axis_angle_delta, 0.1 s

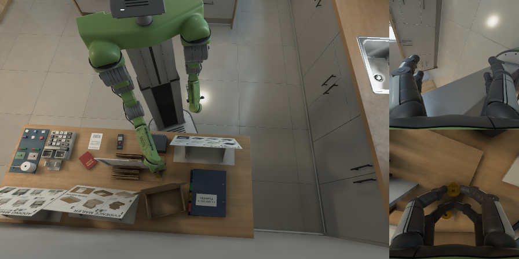R 435 -183 803, 0 0 -100, 8 100 0, 19, tips 18 -18 146, 18 17 146, -18 5 142, -18 -6 142. L -102 225 698, -81 13 -57, 57 -2 -82, 126, tips 19 74 147, 18 -74 146, -18 -74 147, -18 74 147. Base. Camera 762 -50 2199, -34 12 -93, 34 94 0

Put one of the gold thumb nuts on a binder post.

right position: 0.0 0.0 1.9; gripper: 0.4; thumb: 0.0 1.5 -0.6; index: 0.0 -2.1 -0.8; middle: 0.0 -0.9 -0.4; ring: 0.0 0.9 -0.4
left rotation: 0.19 0.98 0.01 0.1; thumb: 0.0 0.0 0.0; index: 0.0 0.0 0.0; middle: 0.0 0.0 0.0; ring: 0.0 0.0 0.0
base: 0.0 0.0 0.0
